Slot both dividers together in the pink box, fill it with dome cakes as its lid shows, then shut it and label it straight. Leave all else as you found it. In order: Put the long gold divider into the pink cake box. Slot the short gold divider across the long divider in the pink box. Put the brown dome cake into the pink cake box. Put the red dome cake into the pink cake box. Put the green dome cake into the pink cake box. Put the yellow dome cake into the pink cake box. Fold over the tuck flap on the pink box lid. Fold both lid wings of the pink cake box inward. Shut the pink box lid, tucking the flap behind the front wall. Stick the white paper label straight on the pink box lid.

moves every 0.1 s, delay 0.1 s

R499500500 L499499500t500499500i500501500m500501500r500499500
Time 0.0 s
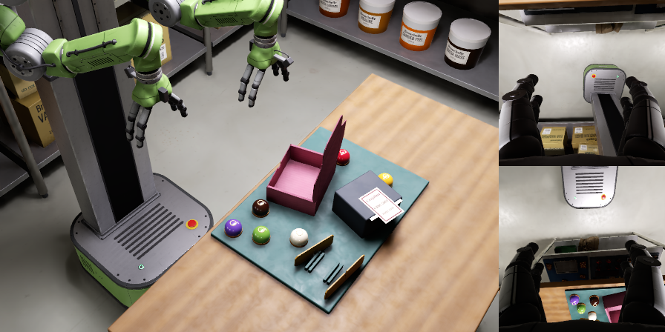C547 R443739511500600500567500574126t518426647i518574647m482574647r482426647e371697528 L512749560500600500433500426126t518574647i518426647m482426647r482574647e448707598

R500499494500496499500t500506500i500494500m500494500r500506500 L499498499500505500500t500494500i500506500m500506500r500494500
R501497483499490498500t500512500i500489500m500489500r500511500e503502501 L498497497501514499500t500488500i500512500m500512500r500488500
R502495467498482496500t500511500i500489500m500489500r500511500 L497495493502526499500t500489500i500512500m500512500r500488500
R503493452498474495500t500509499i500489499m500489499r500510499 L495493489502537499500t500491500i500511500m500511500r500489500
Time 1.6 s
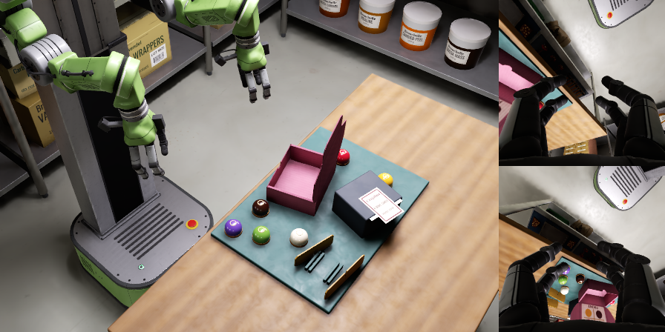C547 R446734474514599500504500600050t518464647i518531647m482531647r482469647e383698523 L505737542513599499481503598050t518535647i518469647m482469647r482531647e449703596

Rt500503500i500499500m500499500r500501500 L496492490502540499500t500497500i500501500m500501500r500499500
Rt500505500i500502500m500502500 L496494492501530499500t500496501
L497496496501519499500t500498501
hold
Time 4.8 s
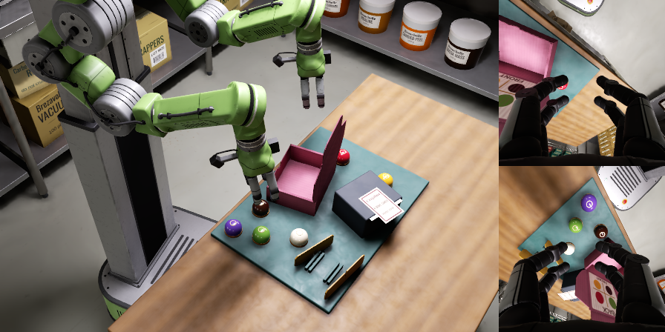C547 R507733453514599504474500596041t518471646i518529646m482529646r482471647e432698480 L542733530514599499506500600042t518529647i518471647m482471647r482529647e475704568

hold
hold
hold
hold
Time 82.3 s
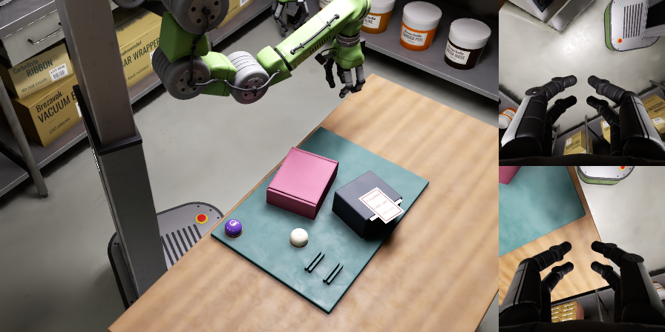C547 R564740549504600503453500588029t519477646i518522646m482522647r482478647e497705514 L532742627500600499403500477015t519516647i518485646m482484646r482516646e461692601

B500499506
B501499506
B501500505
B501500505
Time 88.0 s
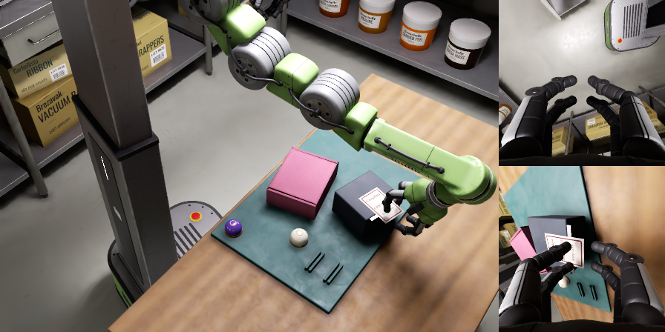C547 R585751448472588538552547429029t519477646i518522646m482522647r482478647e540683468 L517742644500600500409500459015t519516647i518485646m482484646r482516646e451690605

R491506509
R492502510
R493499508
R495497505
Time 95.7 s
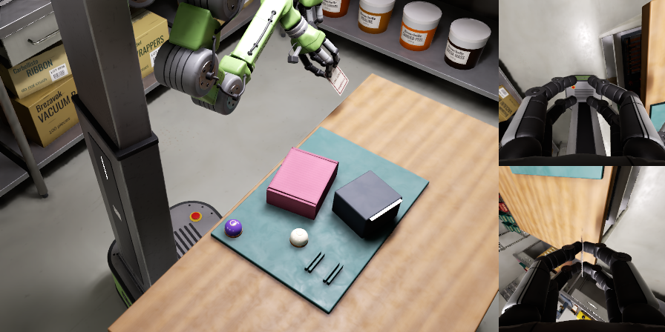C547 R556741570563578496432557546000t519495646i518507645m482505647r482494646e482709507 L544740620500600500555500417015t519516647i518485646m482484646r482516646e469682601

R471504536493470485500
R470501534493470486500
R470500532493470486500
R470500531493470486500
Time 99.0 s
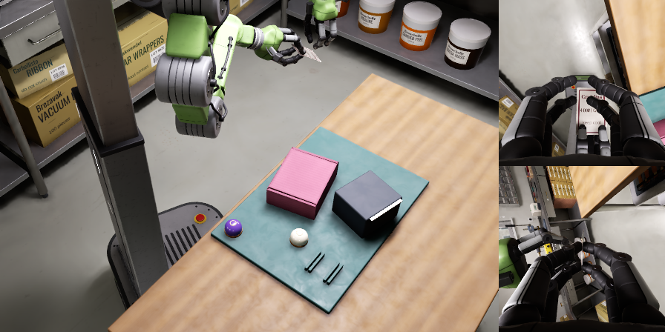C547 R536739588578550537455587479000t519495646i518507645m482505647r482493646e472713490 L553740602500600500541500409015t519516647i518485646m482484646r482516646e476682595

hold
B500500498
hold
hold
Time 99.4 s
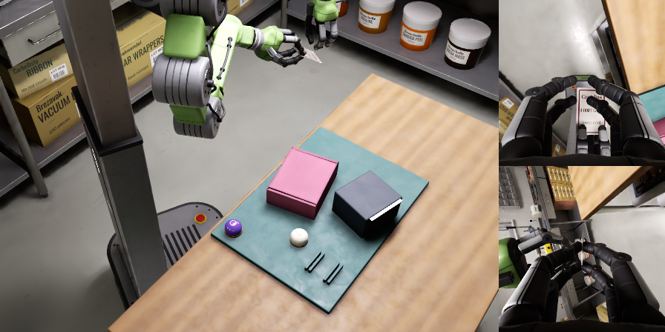C547 R536739587579550536454587479000t519495646i518507645m482505647r482493646e471713490 L553740601500600500540500408015t519516647i518485646m482484646r482516646e476682595

B500500499
B499500498
B499500497
B499500496
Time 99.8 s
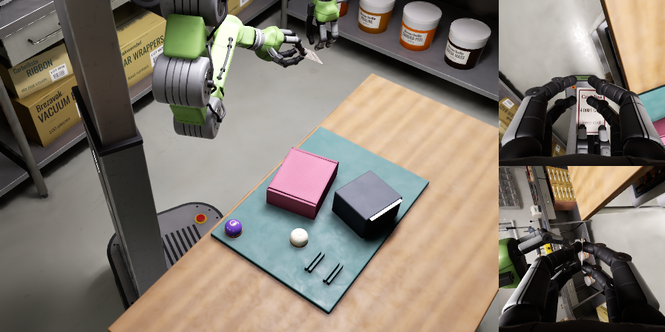C547 R537740587579550536454587480000t519495646i518507645m482505647r482493646e471713490 L554740600500600500540500408015t519516647i518485646m482484646r482516646e477682594

B500500496
B500500495
B500501495
B499501494
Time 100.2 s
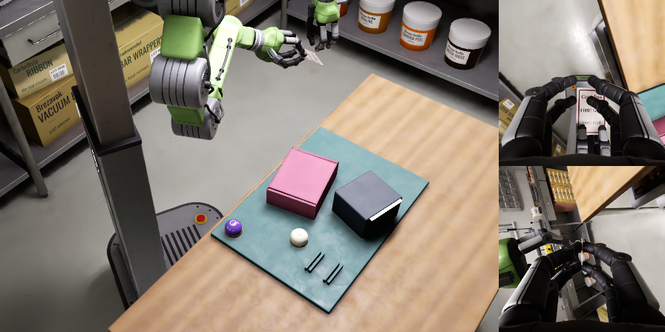C547 R537739586579550535454587480000t519495646i518507645m482505647r482493646e470713489 L554740598500600500539500408015t519516647i518485646m482484646r482516646e477682594

B499500494
B499500493
B499500493
B499501493
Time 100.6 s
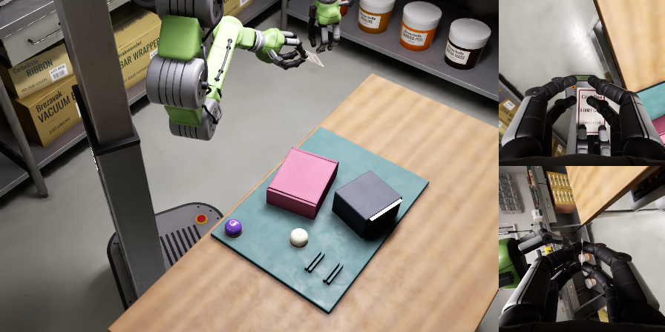C547 R537739584580550533454587481000t519495646i518507645m482505647r482493646e469713488 L555740596500600500537500407015t519516647i518485646m482484646r482516646e478682593

B499501493
B500501492
B499500491
B499500491
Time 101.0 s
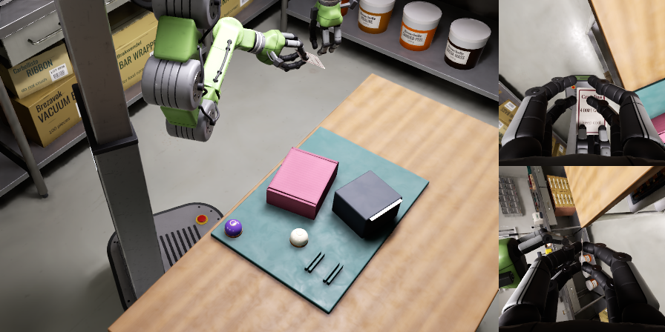C547 R538739582581550531453587482000t519495646i518507645m482505647r482493646e467713488 L556740594500600500535500406015t519516647i518485646m482484646r482516646e478682592

B499501491
B499501491
B499501490
B499500490
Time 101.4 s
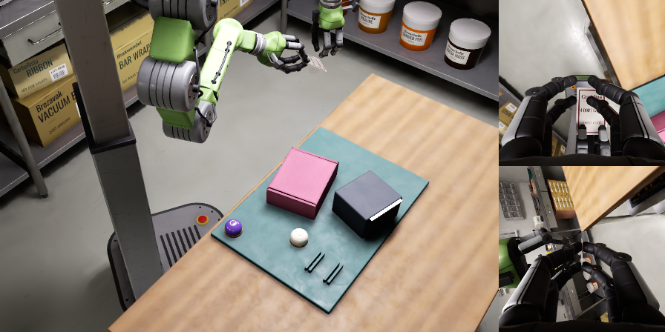C547 R539739579581550529453587483000t519495646i518507645m482505647r482493646e466713487 L557740591500600500532500405015t519516647i518485646m482484646r482516646e479682591

B499500491
B499500491
B499501491
B499501490
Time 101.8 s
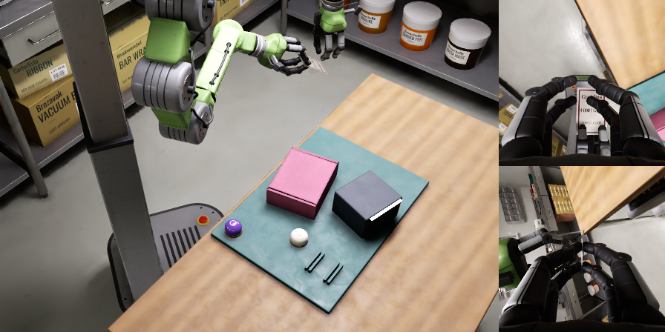C547 R539739576582550527452587485000t519495646i518507645m482505647r482493646e464713486 L558740587500600500530500405015t519516647i518485646m482484646r482516646e480682590

B499501491
B499501491
B499501491
B499500491
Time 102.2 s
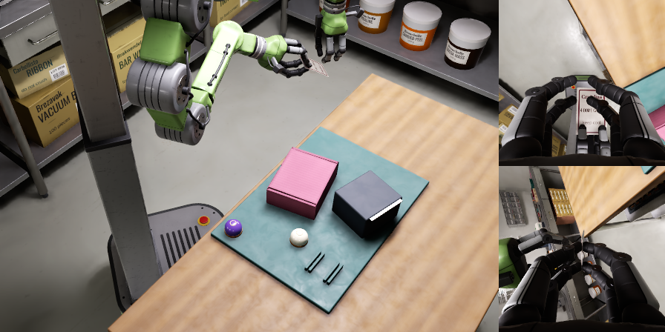C547 R540739573583550525452587486000t519495646i518507645m482505647r482493646e462713486 L558740584500600500527500404015t519516647i518485646m482484646r482516646e481682589

B499500492
B499500493
B499501493
B500501493
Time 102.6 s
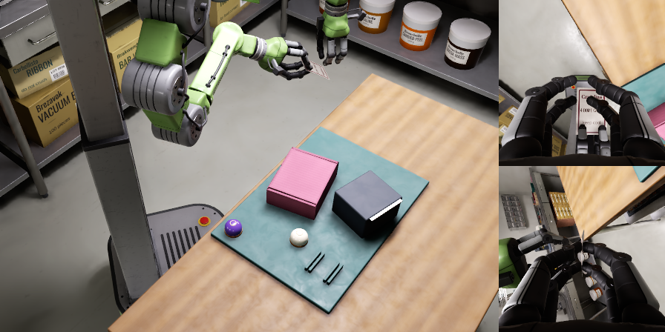C547 R540739571583550523452587487000t519495646i518507645m482505647r482493646e460713485 L559740581500600500525500403015t519516647i518485646m482484646r482516646e482682588

B500501493
B499500493
Ri500491496r500513494 B499500494
B499500495
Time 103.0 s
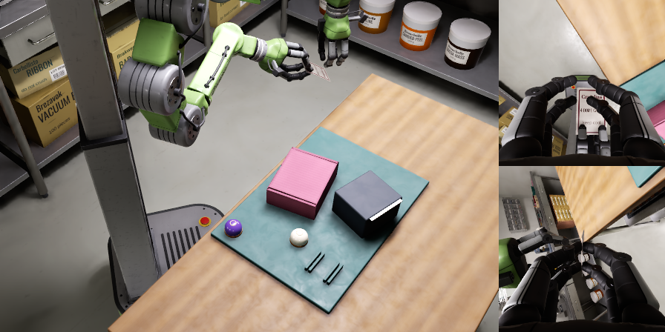C547 R541740569584550521451587488000t519495646i518507645m482505647r482493646e459713485 L560740579500600500523500403015t519516647i518485646m482484646r482516646e483682587

B500500495
B499500496
B500500496
hold
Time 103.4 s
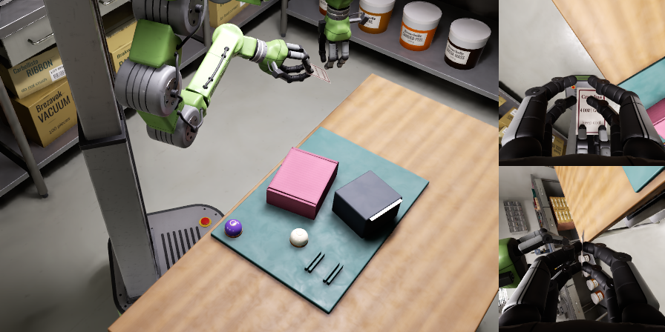C547 R541739567584550520451587489000t519495646i518507645m482505647r482494646e458713484 L560740577500600500522500402015t519516647i518485646m482484646r482516646e483682586

B500501498
B499501498
hold
B500500498
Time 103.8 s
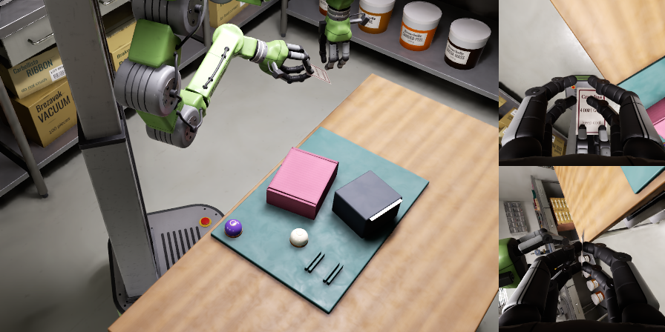C547 R541740567584550520451587489000t519495646i518507645m482505647r482494646e457713484 L560740576500600500521500402015t519516647i518485646m482484646r482516646e483682586

B499500489
B497501473
B496503460
B496503458
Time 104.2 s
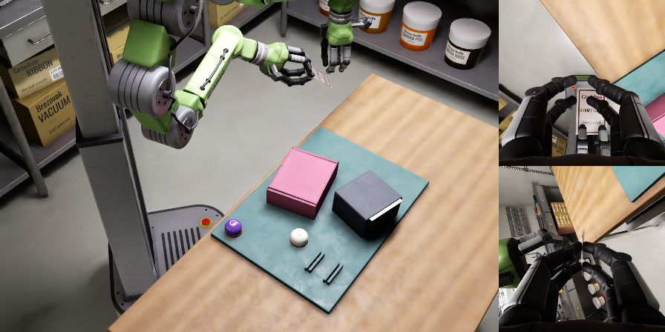C547 R541740562585550515451587491000t519495646i518507645m482505647r482494646e455713483 L561741570500600500516500401015t519516647i518485646m482484646r482516646e484682584

B497502471
B498500486
B499500488
B500499476
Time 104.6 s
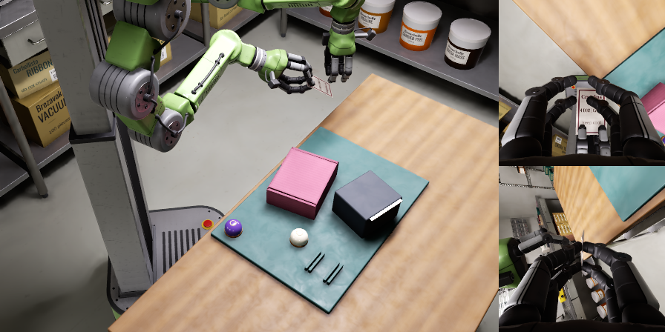C547 R541739554586550509450587495000t519495646i518507645m482505647r482494646e448713482 L561740561500600500509500400015t519516647i518485646m482484646r482516646e487682580

L500500500 B499498459
B499497446
B498497436
B498497429
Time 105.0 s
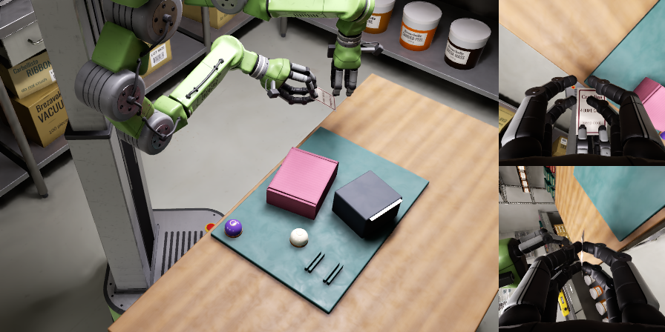C547 R542740539587550498450587501000t519495646i518507645m482505647r482494646e442713480 L563741544500600500497500400015t519516647i518485646m482484646r482516646e490682573

B497497423
B497497422
B498497424
B498497429
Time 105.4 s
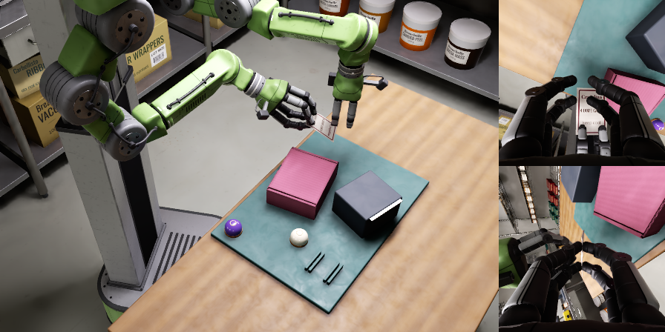C547 R538739513584550480451587512000t519495646i518507645m482505647r482494646e428713477 L560740513500600500475500403015t519516647i518485646m482484646r482516646e495682558

B498497438
B498497449
B499498461
B499499475
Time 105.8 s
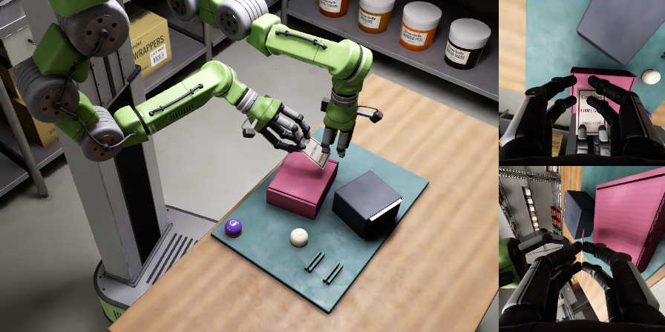C547 R532739493580550466454587520000t519495646i518507645m482505647r482494646e416713477 L553740490500600500459500409015t519516647i518485646m482484646r482516646e497682544

hold
hold
hold
hold
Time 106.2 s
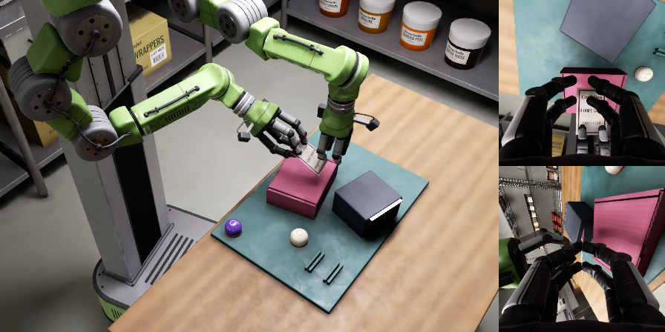C547 R530739490579550463455587521000t519495646i518507645m482505647r482494646e413713477 L551740486500600500456500410015t519516647i518485646m482484646r482516646e497682541

hold
hold
R498512496500500502500 L493511493500501500500t500501500i500499500m500499500
R497524492500500505500 L487521488500502500500
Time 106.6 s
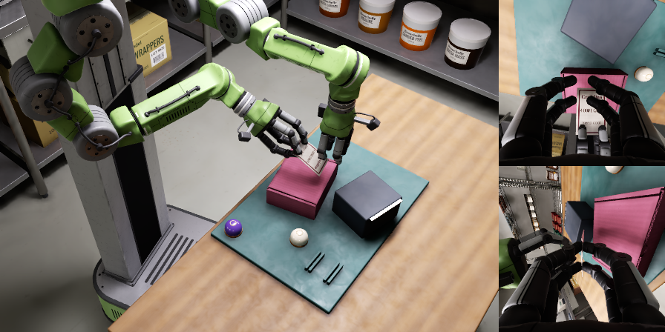C547 R530740490578550463455587521000t519495646i518507645m482505647r482494646e413713477 L551741486500600500456500410015t519516647i518485646m482484646r482516646e497682541

R496525494501499507500 L482521490
R496518500502498507500 L482513495
R495513503502499506500 L481511499
R495511503502499506500 L482511502
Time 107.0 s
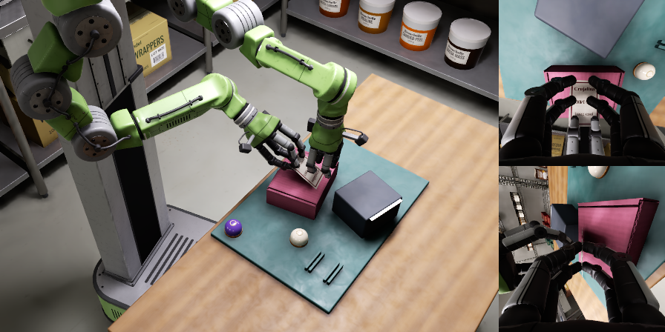C547 R529749489574558466447582522000t519495646i518507645m482505647r482494646e413714477 L544748482500600500455500411017t519517647i518484646m482484646r482516646e494685540

R497510503 L486512504
R499509501 L491513504
R501506500 L495514503
R502503499t499507497i501494498m501490496r501510496 L497513501
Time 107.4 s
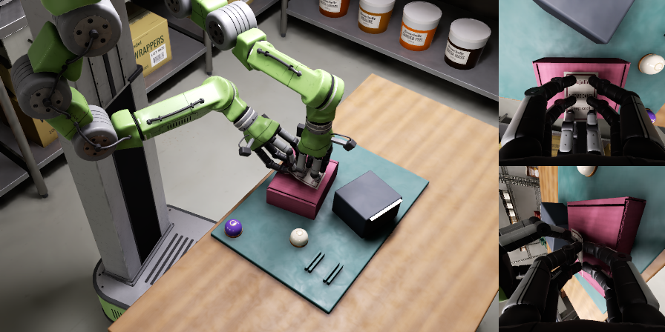C547 R528754489572561467443579523000t519495646i518507645m482505647r482494646e413714478 L539754483500600500455500411017t519517647i518484646m482484646r482516646e490688542

R503500499t500502499i500498499m500497499r500503499 L498515501
R502497499t500499500i500501500m500501500r500499500 L498517501m500500501
R501496500t501498500 L499513502r500502501
Rt500498500i500500499m500498498r500497500 L498512503r500501500
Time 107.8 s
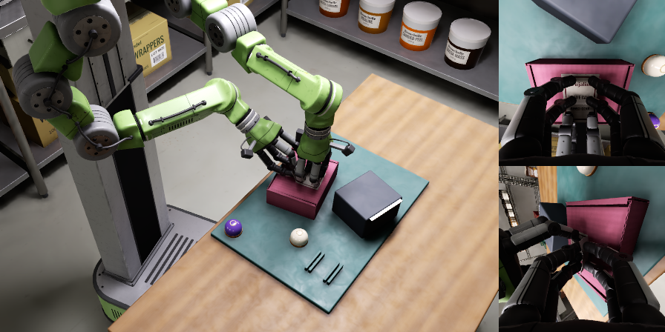C547 R529754489571562467443579523000t518494646i518510646m482511649r482494646e414714478 L539757483501600499455500411017t519516646i518483646m482484646r482515646e490690542

Rt500498499i500501499m500497497r500496500 Lt500495499i500507498m500507498r500493498
Rt500494500i500505500m500502497r500494500 Lt500489496i500515494m500514494r500485494
Rt500488500i500512500m500508496r500489500 Lt500486495i500519492m500519492r500481492
Ri500511501m500509497 L499510504t500491497i500513495m500513494r500487494
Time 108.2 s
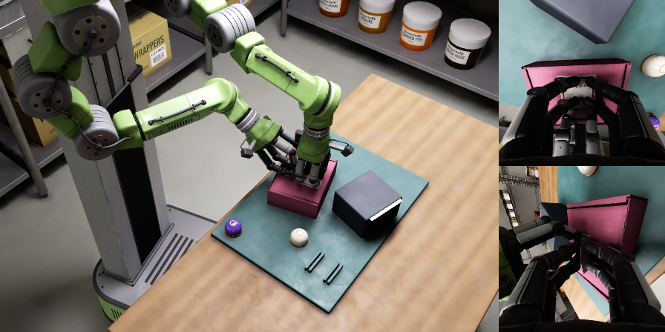C547 R529754489572561467443579523007t519489646i518512646m482514648r482489646e414714478 L539758482501600498455499411000t519509643i518493642m482492643r482506643e490690543

Ri500506501m500508498 Lt500510505i500489505m500490504r500511504
R499500501i500501501m500507499r500496500 Lt500513506m500489505
Rm500502500 Lt500515507m500489505
R500500500t500496500i500503500m500505501r500495500 Lt500516506i500490504m500489504r500510503
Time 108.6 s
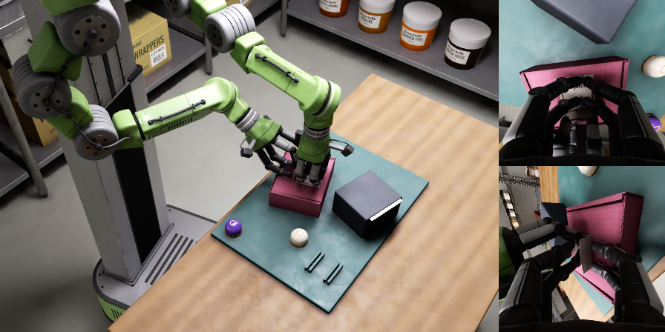C547 R529754489572561467443579523024t519480646i518520647m482522645r482481646e414714478 L539758483501600499455499411002t519509643i518491643m482490644r482510644e490690543

R499498500500494501500t500495500i500505500m500506501r500495500 Lt500516506i500490504m500489504r500509503
R498495500500488500500m500507502 Lt500516506i500490504m500488504r500508503
R497492499500490498500 Lt500516505i500489504m500489504r500507503
R496489500499496495500 Lt500515504m500490503
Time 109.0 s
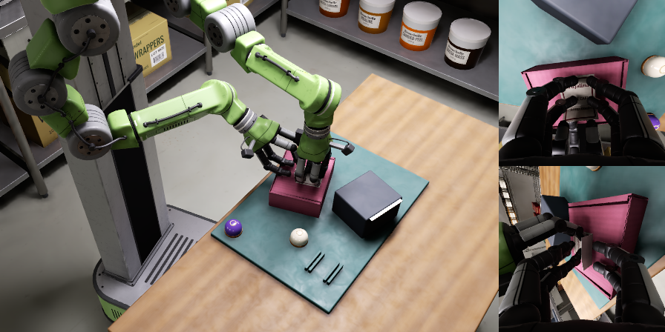C547 R528752489575561474441579517033t519476646i518524647m482527646r482476646e411714478 L539757483501600498455499411012t519514646i518486646m482485646r482517646e490690543

R495487502498499494500m500499500r500499500 Li500491503
R493487503498500493500m500497500 Li500491503
R489487504498501493500 Li500491503
R484490505499501494500t500502500i500497500m500497500r500502500 Lr500503502
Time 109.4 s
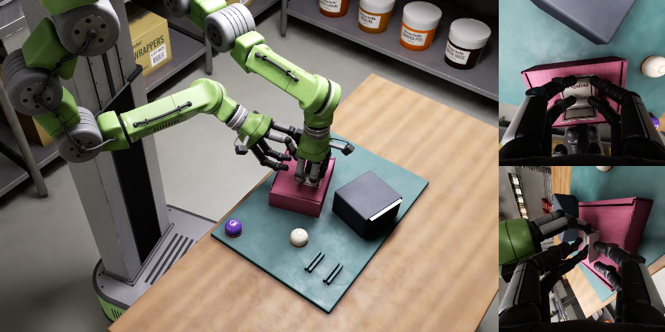C547 R525747490580554474448584514034t519475646i518525647m482527647r482475646e406713475 L539757483501600498455499411018t519519647i518485646m482483646r482518647e490690543

R481496506500501498500t500504500i500495500m500495500r500505500 L498510503t500509503i500490503
R479504506501501502500i500495500m500495500 L498508502
R480514506503502506500t500504500i500495500m500495500r500505500e496501491 L499506502t500507502r500503501
R483521506504502509500t500504500i500495500m500494500r500505500e499503496 L499504501t499506502m500495502
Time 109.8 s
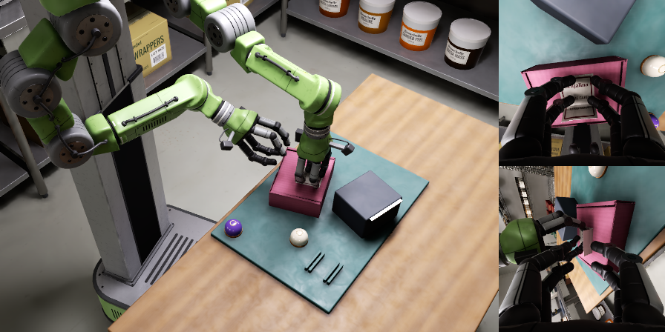C547 R517746492581553473449585515026t519479646i518521647m482522647r482479646e402711469 L539757483501600499455499411022t519521648i518482647m482480647r482518648e490690543

R489523504504501508500t500504500m500495500 Lt499504501m500497501r500502500
R495520503502501505500t500501500i500497499m500497499 Li500494502m500498501r500500499
R499513501t500504499i500492497m500492497r500507498 L499504502t500502501i500495502m500500501r500497499
Rt499500500i500498500m500498500r500501500 Lt500501500i500496502m500501500r500497499
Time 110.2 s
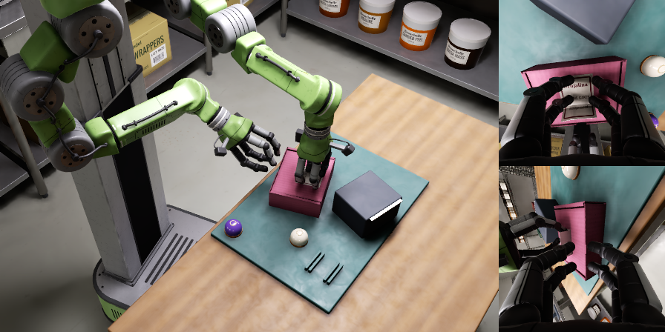C547 R513755494575561474442579520017t519483646i518516646m482516646r482483646e402713468 L539757482501600499455500411025t518522648i518481647m482479648r482519647e490690542

Rt500503499i500495498m500495498r500505498 Lt500499500
Rt500500501i500503501m500503501r500498501 Lt500498499i500497501m500502499
R500501501i500503501 L499504502500499500500t500497499m500503499
R505507499 L498505502499494499500t500496499i500498501m500503499
R509513497 L498504502499489498500t500497499i500498501m500503499
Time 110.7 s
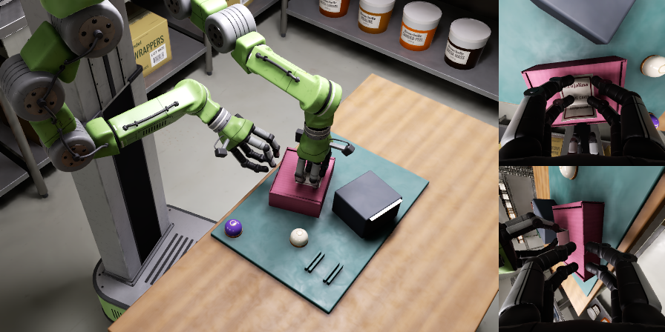C547 R513755494575561474442579520014t518484646i518514646m482514646r482486646e402713468 L539757482501600500455500411023t518520648i518481647m482481648r482517647e490690542

R508514497 L498504502499490499500t500497499i500498501
R505512499 L498503502i500498501
R502509500 L497503505500499500500m500502500
R500506501 L495502508i500498501
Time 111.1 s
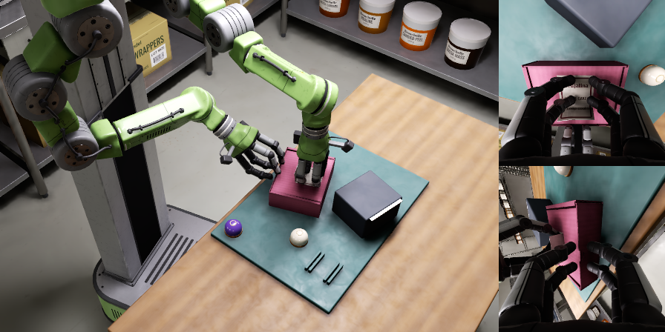C547 R516761493575561474442579520015t518484647i518516646m482516646r482485646e403715471 L539757483504600498466500406018t518517647i518482647m482483647r482517647e488690543

R499503501 L492503511i500498501m500501500
L490503512
L488503512
L487503510i500498501
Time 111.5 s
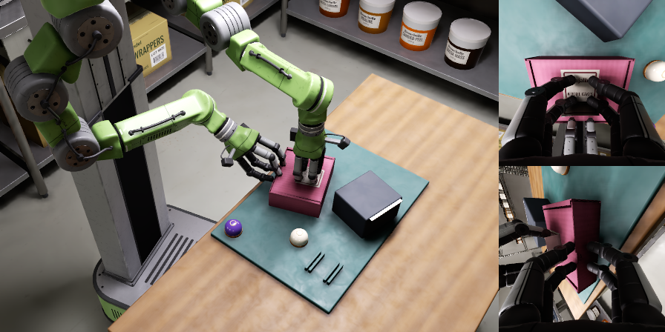C547 R517762493575561474442579520016t518483647i518516646m482516646r482483647e404715471 L537757486504600498466500406017t518517647i518483647m482485646r482516647e486691547

L486504509m500499500
R500501500 L486504508
R501501499500500500500 L485505505i500501499
R503501499t500501499m500497500 L485506502
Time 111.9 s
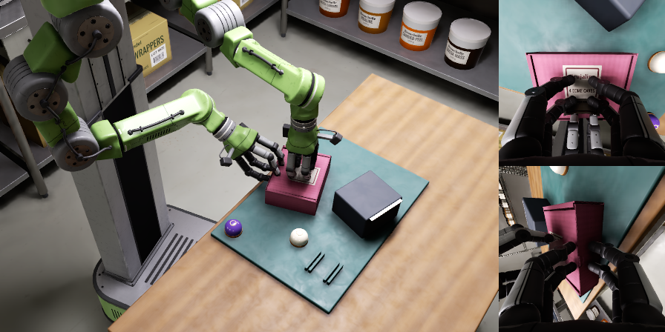C547 R516762493574561474442579520018t518484647i518518647m482518646r482483647e403715471 L533757488505600498466499406019t518516647i518482648m482484646r482517647e482692550

Ri500498500r500502500 L491504496i500501500
Ri500497500 L497504492i500501500m500499500
Ri500497499r500503499 L503504491m500501500
Rt500506498i500491496m500491497r500510496 L510503492m500504500
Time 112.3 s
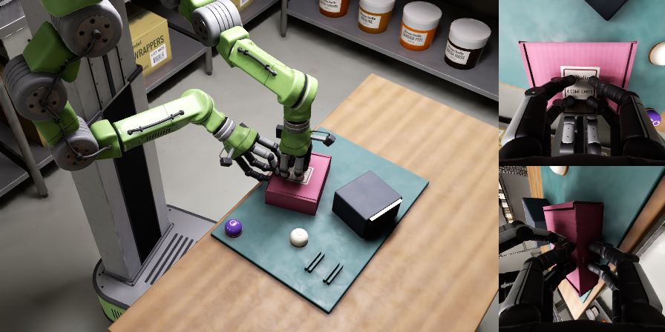C547 R516762493574562474442579520018t518483646i518517647m482518647r482483647e403715471 L530757487504600499465500406017t518516647i518483647m482480647r482516646e482691550

Ri500492497 L516503493
Ri500494498 L519503494m500503500
Rt500504499r500507498 L519503495m500504500
R499501501r500505499 L518501496t501504500i500496500m500500501r500505500
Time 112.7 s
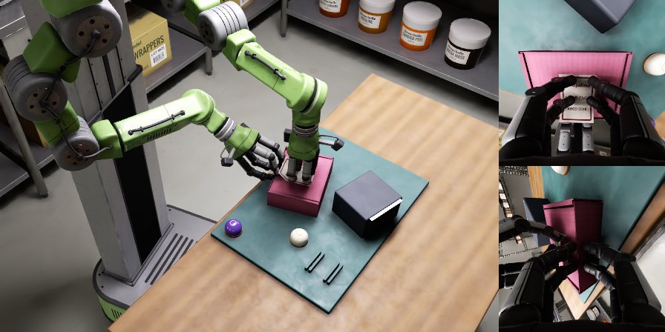C547 R517762493575561474442579520008t518486646i518510644m482510644r482485646e404715471 L535757484504600499466500406016t518516646i518484646m482482646r482516646e486691546

R497497501t500501500i500499500m500499500r500502500 L514496498t501510500i500489500m500493500r500512500
R494491502t500499500i500501500m500501500r500499500 L510488502t500514500i500485500m500483501r500520500
R487483505t500498500i500502500m500502500r500498500 L508474511t500516500i500483500m500479500r500519500
R479476509t500496500i500506501m500506501r500495500 L507462522t500513500i500486500e499491511
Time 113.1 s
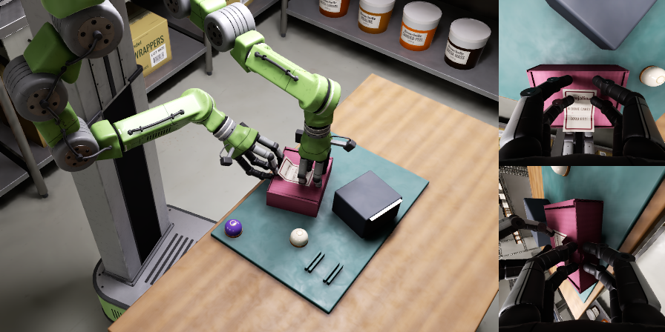C547 R516761493574562474442579520007t518486646i518509644m482510644r482486646e403714470 L541755483503600499466500406034t519525647i518476647m482477647r482526646e489689543

R471472511t500490501i500513502m500513502r500490501e493491479 L508457533r500506500e498497516
R468469512t500485501i500518502m500518502r500485501 L510459539i500496500
R473475510t500482500i500521501m500521501r500482500 L509469535m500499500
R483481507t500486500i500517501m500517501r500485500 L507479525
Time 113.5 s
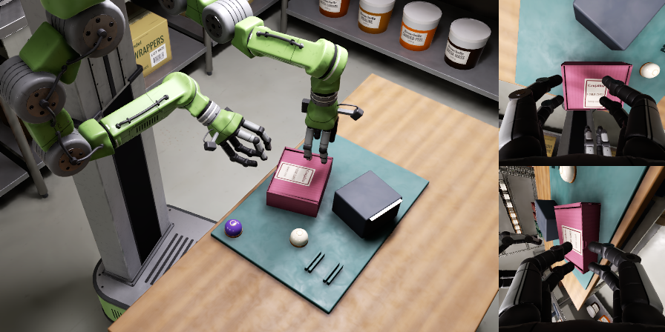C547 R505750496575561474442579520028t518476647i518521646m482521646r482477647e401711462 L545740495504600498466499406059t519538647i518462647m482462647r482538646e488687550

R492491503 L504491513
R497497501 L501497505
hold
Ri500501500
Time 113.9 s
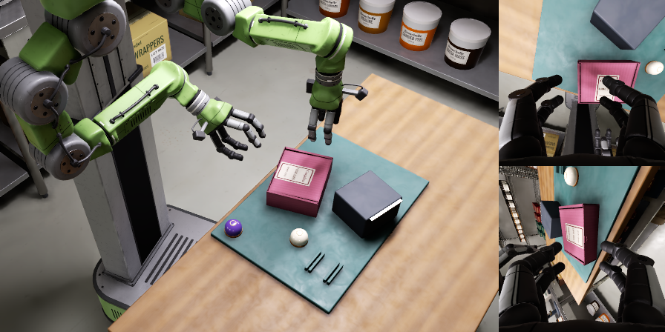C547 R501745498575561474442579520058t518463647i518537647m482537647r482463647e401709458 L547734501504600498466500406060t519538647i518462647m482462647r482538646e487684553

hold
hold
R499500502
hold
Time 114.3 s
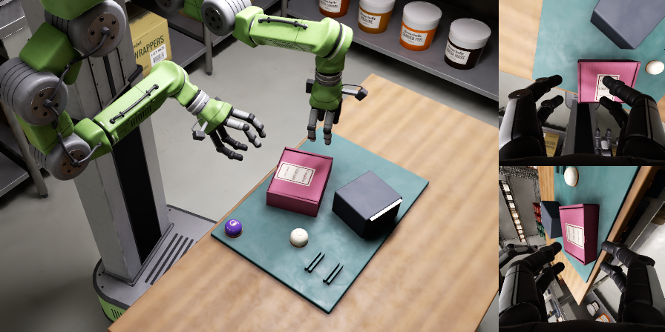C547 R501745498575561474442579520059t518462647i518537647m482538647r482462647e401709458 L547734501504600499466500406060t519538647i518462647m482462647r482538646e487685553

hold
R499499501 L499499502
L499499502
hold
Re500499500 L496503499t500494500i500506500m500506500r500495500e500506499
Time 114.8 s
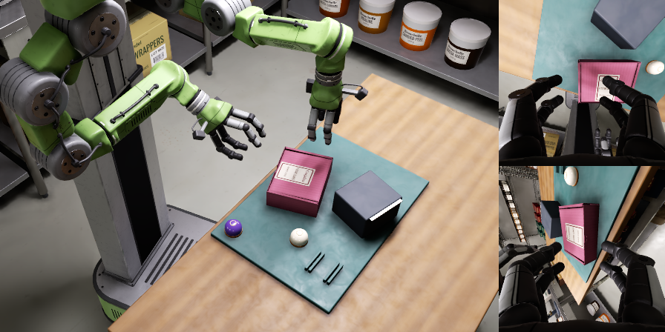C547 R500745498574561474442579520059t518462647i518537647m482538647r482462647e402709458 L547734501504600499466500406060t519538647i518462647m482462647r482538646e487685553

Re500498500 L490508496t500489500i500511500m500511500r500489500e497511499
L485512493t500488500i500512500m500512500r500488500
L483512492t500488500i500512500m500512500r500488500
L483512493t500489500i500511500m500512500r500488500
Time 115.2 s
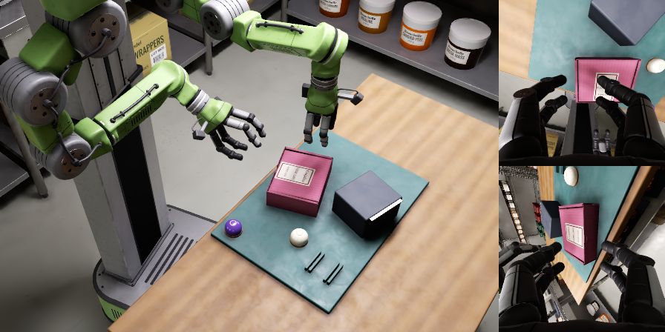C547 R501745498574561474442579520059t518462647i518537647m482538647r482462647e402708458 L543737500504600499466500406042t519529647i518471647m482470647r482530646e486688553

L484513493500500501500t500493498i500510497m500511497r500490497
L484513493t500499500i500501500m500502500r500499500
L484514492t499500500i500501500m500501500r500500501
L484513492t500490497i500514496m500514496r500486496
